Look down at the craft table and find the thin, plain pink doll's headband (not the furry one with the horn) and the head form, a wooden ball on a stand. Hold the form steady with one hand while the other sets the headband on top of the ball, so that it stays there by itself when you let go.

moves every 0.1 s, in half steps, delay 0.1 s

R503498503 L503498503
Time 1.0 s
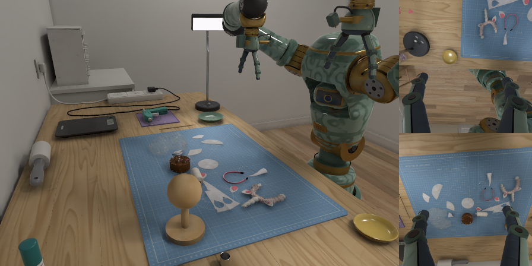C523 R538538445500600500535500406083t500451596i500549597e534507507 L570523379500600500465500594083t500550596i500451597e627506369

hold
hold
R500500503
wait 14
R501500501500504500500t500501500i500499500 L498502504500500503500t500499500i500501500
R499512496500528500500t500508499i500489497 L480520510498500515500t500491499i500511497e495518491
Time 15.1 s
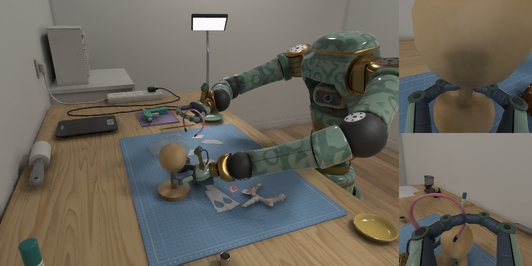C523 R493556405445499416421469552000t500495584i500504585e531562503 L487591399403521509509500600011t500512584i500490585e583554377

R487500455515498526500
R486506457517500525500
R493512471514500522500
R502514490510500518500
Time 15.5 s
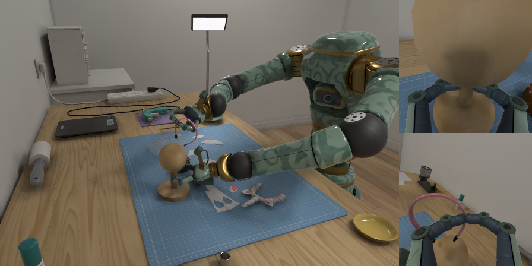C523 R490558396446499416428448547000t500495584i500504585e532560494 L487591399403521509509500600011t500512584i500490585e583554377

R504512499508500512500
R503508503505500509500
R497502505504500507500
R492500509505500506500
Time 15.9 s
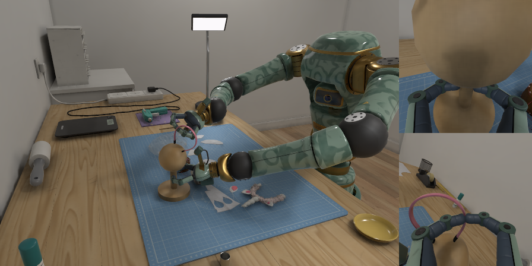C523 R490560396446499416432441544000t500495584i500504585e532561493 L487591399403521509509500600011t500512584i500490585e583554377

R488498513503500503500
R485500513499500499500
R485502513496500496500
R485504513
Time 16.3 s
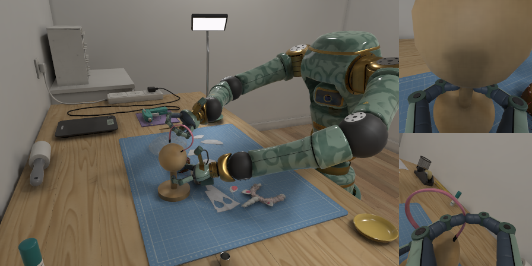C523 R487560399446499416432441544000t500495584i500504585e532561495 L487591399403521509509500600011t500512584i500490585e583554377

R485508513497500497500
R487510512497500497500
R488512511497500497500
R491512508
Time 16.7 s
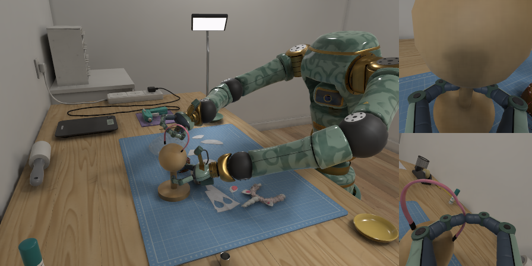C523 R484563401446499416431444545000t500495584i500504585e532563495 L487591399403521509509500600011t500512584i500490585e583554377

R495512507500500497500
R497512505498500494500
R497510505493500493500
R498504504492500491500
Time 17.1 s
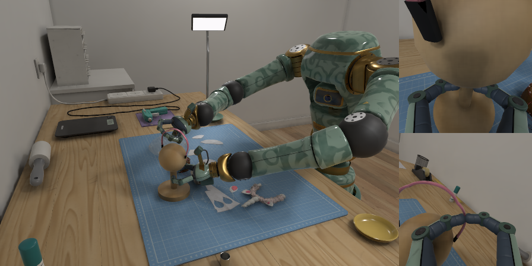C523 R482566402446499416429447546000t500495584i500504585e533565495 L487591399403521509509500600011t500512584i500490585e583554377

R498500504492500488500
R498500504492500485500
Rt500512491i500482481
R501498504t500511492i500482482
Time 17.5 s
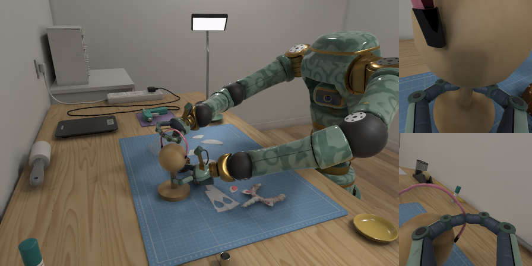C523 R481566402446499416425456549000t500495584i500504585e534566495 L487591399403521509509500600011t500512584i500490585e583554377

Rt500512491i500481480
Rt500511492i500482482
Rt500507495i500487488
R501498501499500499500t500505497i500489490
R501500501496500496500
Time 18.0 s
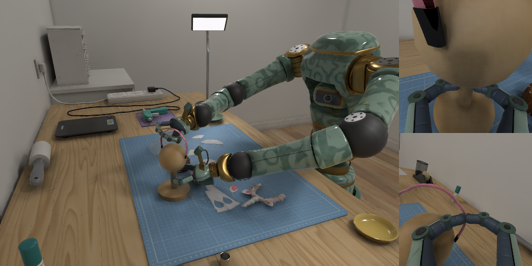C523 R481566402446499416424456549000t500495585i500504585e534566495 L487591399403521509509500600011t500512584i500490585e583554377

R503500500492500491500
R501500501490500485500t500506496
R500502503488500481500t500507495i500488489
R501504501488500481500t500509494i500486488
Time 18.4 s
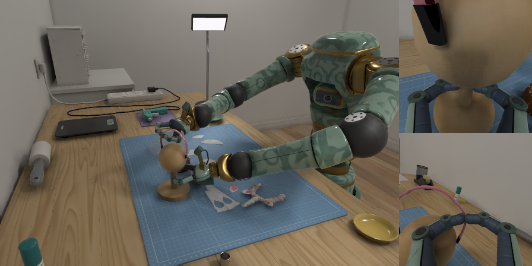C523 R481567402446499416421468552000t500495585i500504584e534567495 L487591399403521509509500600011t500512584i500490585e583554377

R501502501490500485500t500510493i500484486
R501500501492500491500t500511491i500483484
hold
hold
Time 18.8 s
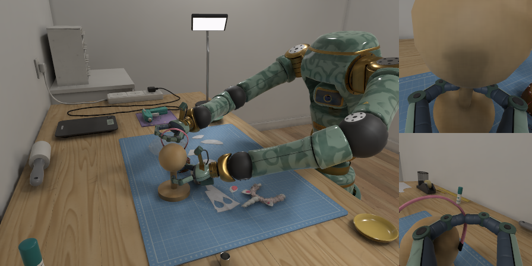C523 R481567402446498416418477553000t500495585i500504584e535569494 L487591399403521509509500600011t500512584i500490585e583554377

hold
R507496507t500511490i500482483
R511494512t500512490
R512492516i500482482
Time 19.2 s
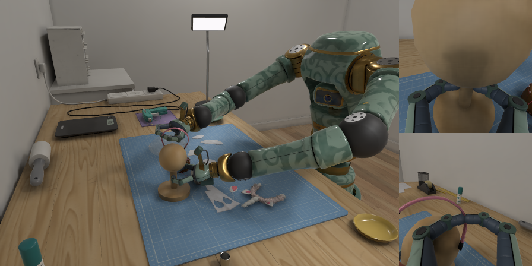C523 R482567403446498416418477553000t500496584i500504584e535569496 L487591399403521509509500600011t500512584i500490585e583554377

R513492521t500512490i500481482
R518490529
R522488534501500499500t500512489i500481481
R525488534510504491500
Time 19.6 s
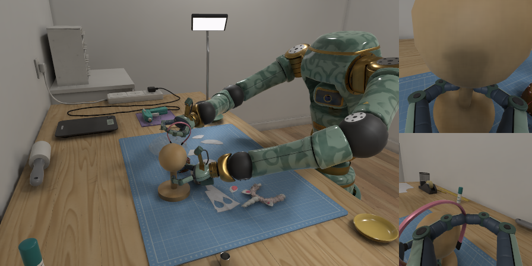C523 R485565409446499416418477553000t500496584i500504584e534569503 L487591399403521509509500600011t500512584i500490585e583554377

R526490536522508483500
R530496540530510479500
R533500543528510478500
R536504546528510478500e488446532
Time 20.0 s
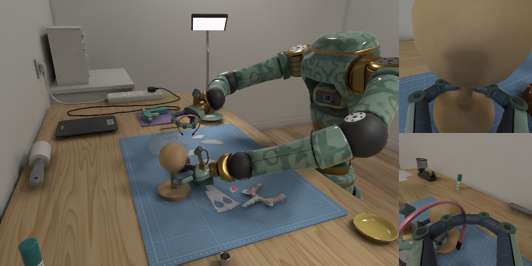C523 R491565417442523422419479554000t500496584i500504584e529557513 L487591399403521509509500600011t500512584i500490585e583554377

R538506546530510479500e491452529
R540508548530510479500e496460525
R543512548528510478500e499468523
R543514548527510479500e500476518
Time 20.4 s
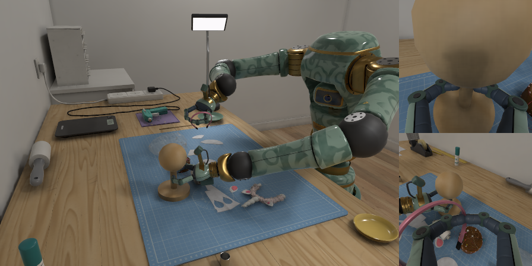C523 R500568428442548434420480556000t500496584i500504584e528547519 L487591399403521509509500600011t500512584i500490585e583554377

R543518548527510479500e501478516
R543520548528510478500
R543522545528510478500
R540524545527510479500
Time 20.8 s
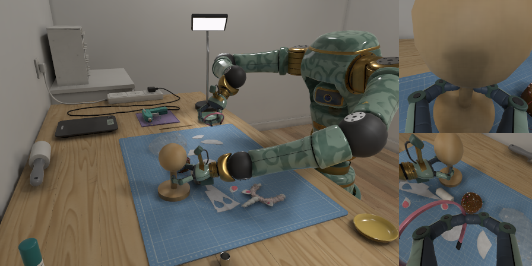C523 R509573438448570451421481558000t500496584i500504584e529543522 L487591399403521509509500600011t500512584i500490585e583554377

R539526543528510480500
R537530539530510479500
R535532536528510478500
R531534532527510479500
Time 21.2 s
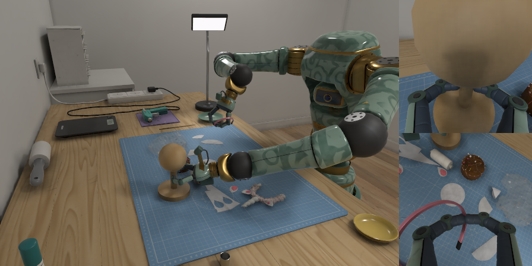C523 R517580448457586472422481560000t500496584i500504584e528543522 L487591399403521509509500600011t500512584i500490585e583554377

R528538529527510479500e497500484
R524540524528510478500
R519542518528510478500
R513544512527510479500
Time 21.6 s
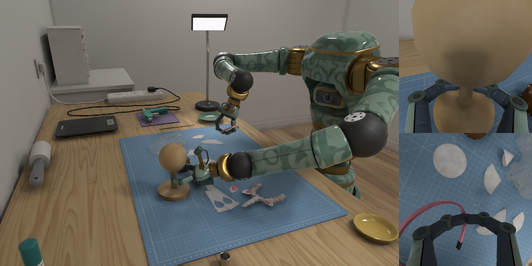C523 R522589453471596494424481562000t500496584i500504584e528544518 L487591399403521509509500600011t500512584i500490585e583554377

R507542507527510482500
R504526504516506488500
hold
hold
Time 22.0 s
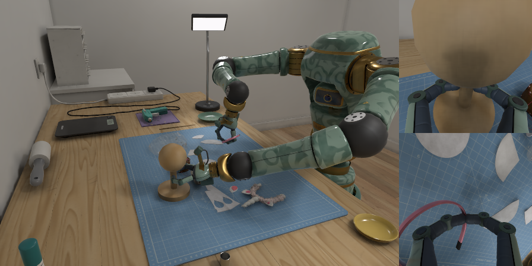C523 R523595454480598507425481563000t500496584i500504584e527546514 L487591399403521509509500600011t500512584i500490585e583554377

hold
hold
hold
R500498500t500513488i500481482
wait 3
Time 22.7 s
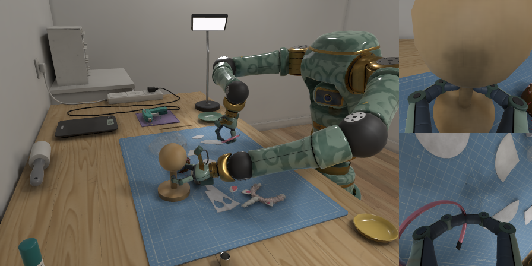C523 R523595454480598507425480563000t500496584i500504584e527546514 L487591399403521509509500600011t500512584i500490585e583554377

R501518501
R501534501
R501534501
R501524501
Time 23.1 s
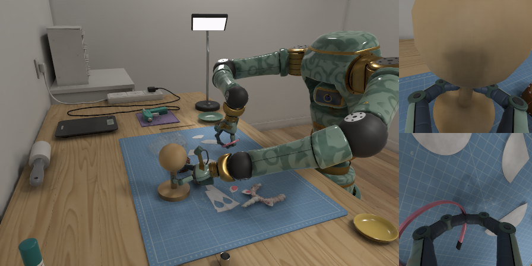C523 R523601454480598507425481563000t500496584i500504584e528549514 L487591399403521509509500600011t500512584i500490585e583554377

R501516501
R501510501
Lt500486490i500522481
hold
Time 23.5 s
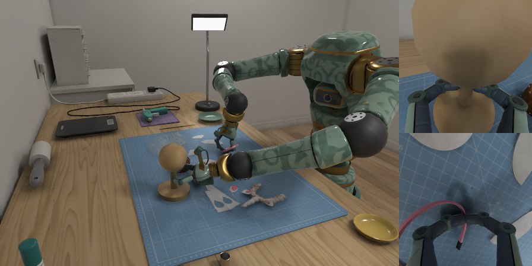C523 R523603454480598507425481563000t500496584i500504584e528551514 L487591399403521509509500600011t500512584i500490585e583554377

hold
Rt500507494i500489492
Rt500501500i500499500
Rt500498500i500502500
Rt500496500i500504500
Rt500490500i500510500
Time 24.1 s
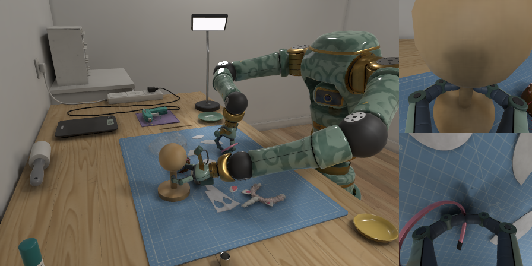C523 R523603454480598507425480563000t500494585i500505584e528551514 L487591399403521509509500600011t500512584i500490585e583554377

Rt500490500
Rt500491499
hold
Rt500497499
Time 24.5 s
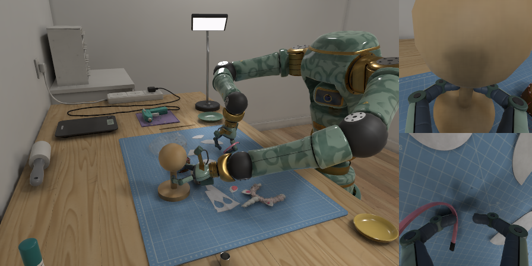C523 R523603454480598507425480563019t500483584i500513584e528551514 L487591399403521509509500600011t500512584i500490585e583554377

hold
Rt500501500
hold
R503498500498500494500t500502500
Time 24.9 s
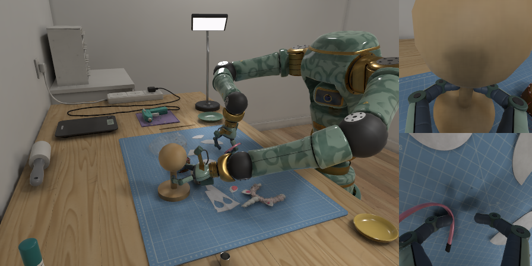C523 R523603454480598507425480563021t500482584i500514584e528551514 L487591399403521509509500600011t500512584i500490585e583554377

R500498500494500484500t500502500
R501498501493500477500t500502501
R501498501490500474500t500502501
R501496501493500480500t500502501
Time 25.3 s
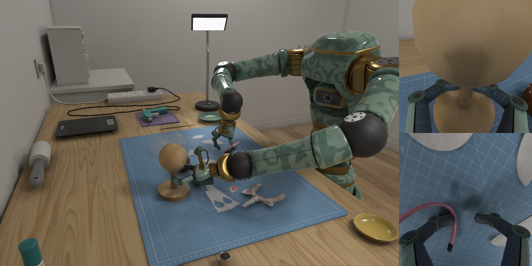C523 R523603454493600502423493563019t500484584i500514584e529552516 L487591399403521509509500600011t500512584i500490585e583554377

R501496501496500490500
hold
hold
R503500500
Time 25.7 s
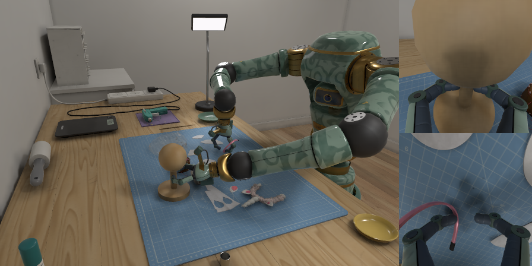C523 R523603454500600500423500564017t500486585i500514584e529552517 L487591399403521509509500600011t500512584i500490585e583554377

R503498500495500507500
R501496501489500518500e501494513
R503496503484500525500t500500499
R503496503484502527500
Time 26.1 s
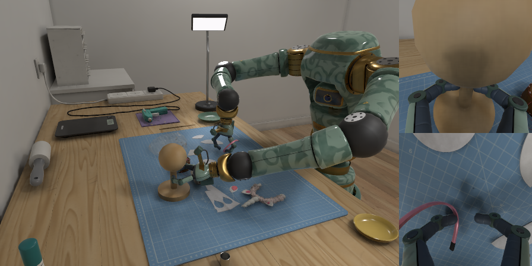C523 R523603454489599493423496564017t500486585i500514584e529551520 L487591399403521509509500600011t500512584i500490585e583554377

R501498501484502527500
R503498500481502527500
R504498502481504527500t500499500
R504500502483504526500
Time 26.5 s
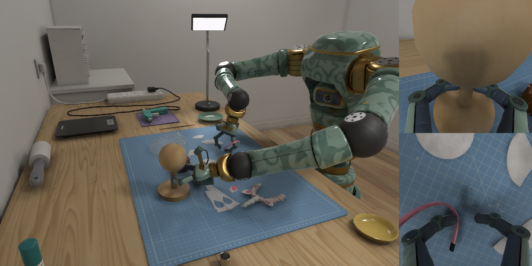C523 R523602454469593480426489566017t500486584i500514584e531553525 L487591399403521509509500600011t500512584i500490585e583554377

R501500501483504526500
R501498501481504527500
R503498503481504527500
R504500502482506524500t500500501
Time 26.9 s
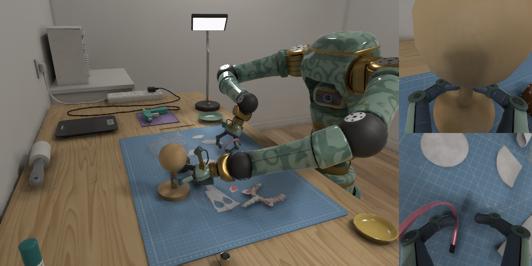C523 R522602454450581470431484570018t500485584i500514584e533557528 L487591399403521509509500600011t500512584i500490585e583554377

R503500500485506519500e514528509
R501498501t500501500
hold
hold
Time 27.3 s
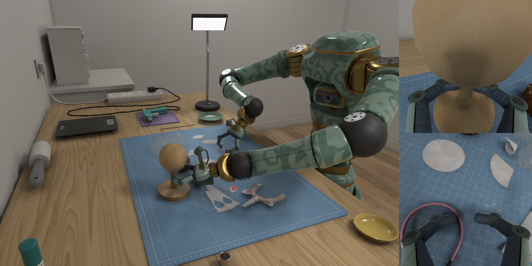C523 R523602454443575466434483573017t500486584i500514584e535561530 L487591399403521509509500600011t500512584i500490585e583554377

hold
R503498500508502488500
R504498502516502475500
R504498502519504473500
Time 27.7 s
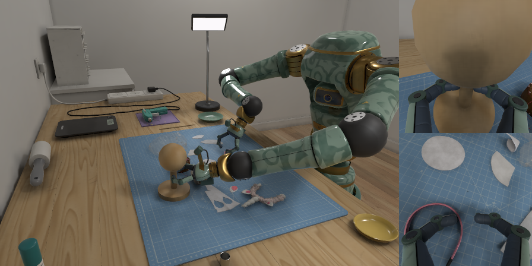C523 R523602454450581471433485573017t500486584i500514584e534559528 L487591399403521509509500600011t500512584i500490585e583554377

R504498502517504471500
R504498502517504471500
R505498503517504471500
R507498502519504470500
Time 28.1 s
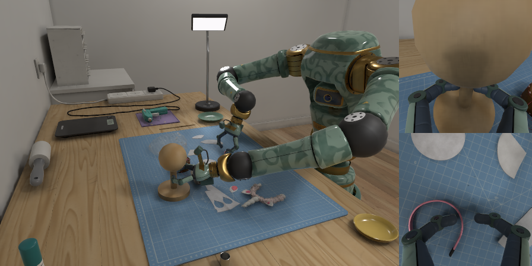C523 R524602455468593484433490573017t500486584i500514584e532557524 L487591399403521509509500600011t500512584i500490585e583554377

R504498502517504471500e490488477
R504500502517504471500
R504498502517504471500
R504498502517504471500
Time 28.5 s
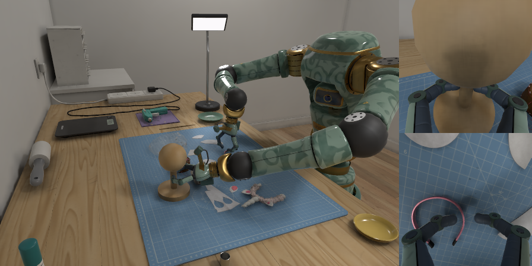C523 R525602455490599498433495575017t500486584i500514584e530555519 L487591399403521509509500600011t500512584i500490585e583554377

R504500502517504471500
R505500503519504470500
R505500503517504474500
R504502502509504484500
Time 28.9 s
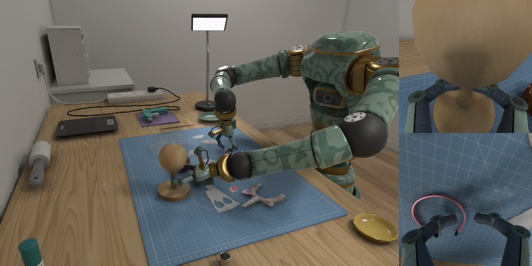C523 R526603456512599511435499576017t500486584i500514584e529555514 L487591399403521509509500600011t500512584i500490585e583554377

R501506501
R501504501 Li500522480
hold
hold
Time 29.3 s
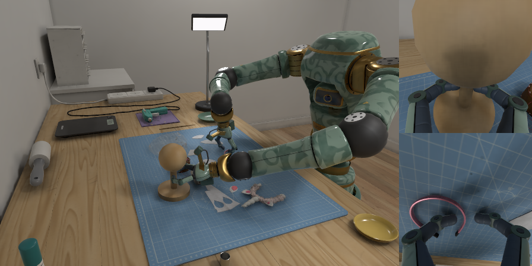C523 R526604456515598512436500577017t500486584i500514584e529556513 L487591399403521509509500600011t500512584i500490585e583554377

R503500500500496500500t500504500i500495500
R503500500500494500500
Rt500504500
Rt500503500i500495500
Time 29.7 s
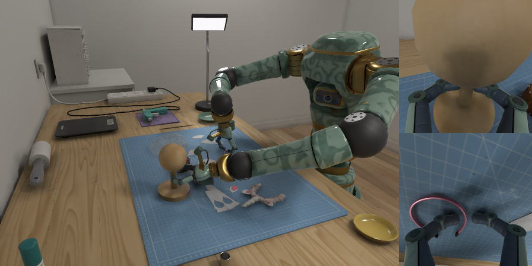C523 R526604456514598513434500575009t500490584i500510584e529556513 L487591399403521509509500600011t500512584i500490585e583554377

Rt500503500i500495500
Rt500503500i500495500
Rt500503500i500495500
Rt500504500i500495500
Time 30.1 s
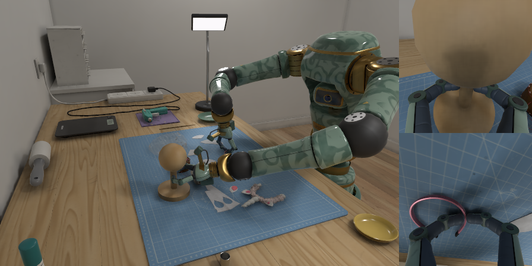C523 R526604456514598513434500575000t500493584i500505585e529556513 L487591399403521509509500600011t500512584i500490585e583554377

Rt500504500
Rt500500499i500498498
R501500501t500502497i500494495
Rt500504496i500491493
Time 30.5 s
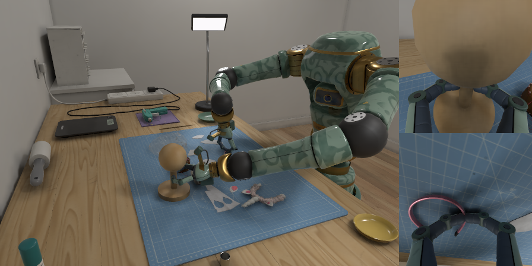C523 R526604456514598513434500575000t500494584i500503585e529556513 L487591399403521509509500600011t500512584i500490585e583554377

Ri500492495
Rt500505497
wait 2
R501492501t500509494i500487490
R501482501t500513489i500482483
R501468501t500513488i500481481
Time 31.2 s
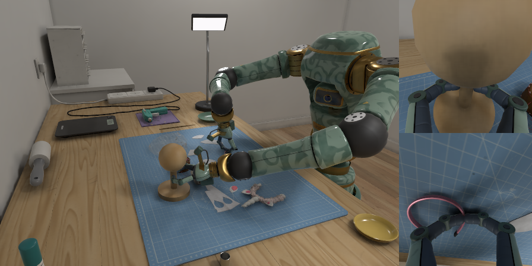C523 R526603456514598513434500575000t500494584i500503585e529555513 L487591399403521509509500600011t500512584i500490585e583554377

R503456500500498503500t500514488i500480480
R501446499492492512500e494468508
R499440496483486520500
R496440493479484524500
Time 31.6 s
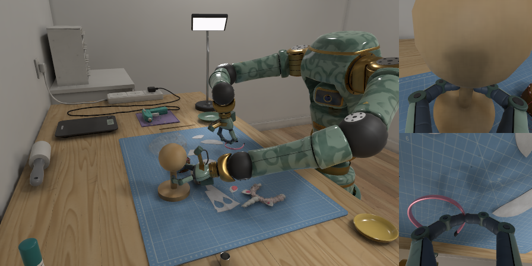C523 R526593455508599509431499572000t500495585i500504585e528549515 L487591399403521509509500600011t500512584i500490585e583554377

R494442487480482526500
R490444482480482526500
R486446475480484526500
R483450472481486527500
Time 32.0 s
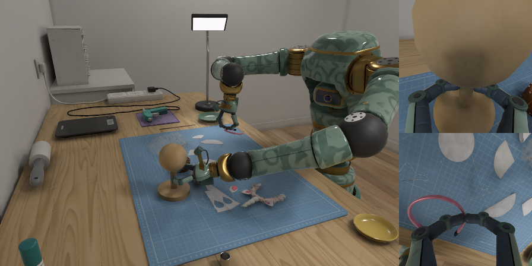C523 R523580452488599493422495563000t500495585i500504585e528544517 L487591399403521509509500600011t500512584i500490585e583554377

R481452469481486527500
R478456466481486527500
R475458460479486527500
R474460459479486527500
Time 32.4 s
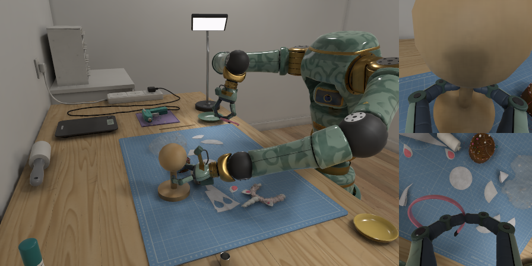C523 R518570444470593477418487556000t500495585i500504585e527541516 L487591399403521509509500600011t500512584i500490585e583554377

R473464457480488529500
R470466454480488529500e498492483
R470470452479488527500e498494483
R469474453477490528500
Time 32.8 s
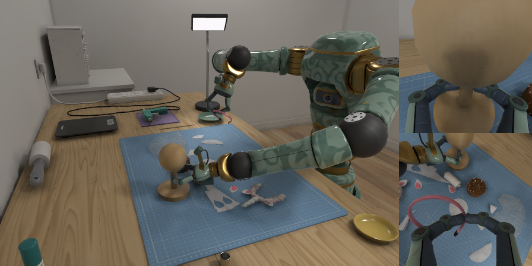C523 R511563434455580460416478550000t500495585i500504585e527539512 L487591399403521509509500600011t500512584i500490585e583554377

R469474453476490527500
R470478454477490526500
R470482454476490527500
R470486454474492525500
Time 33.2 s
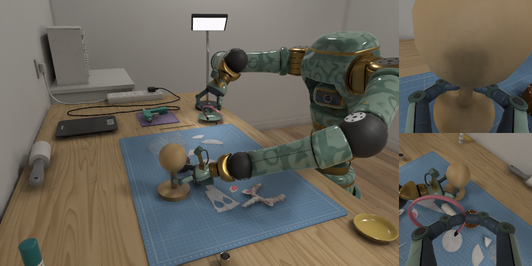C523 R504557423444561444418470549000t500495585i500504585e527542509 L487591399403521509509500600011t500512584i500490585e583554377

R471490456474492525500
R475492460474490525500
R477496465473490524500
R479500468473490524500e507534483
